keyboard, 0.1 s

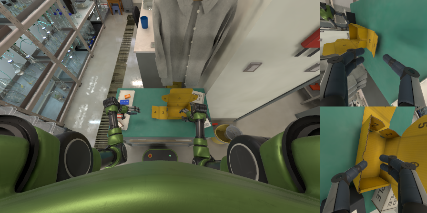R 192 854 354, -39 79 47, -27 -59 76, 28, tips 0 -23 145, 12 22 146, -12 22 146. L -197 831 367, 82 57 8, -57 82 -6, 42, tips 0 30 145, 12 -29 147, -12 -29 147. Base. Head 0 63. Camera 967, 0 89 45, 100 0 0

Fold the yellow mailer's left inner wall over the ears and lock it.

R> d7 f4 s3 k2 e7 j1
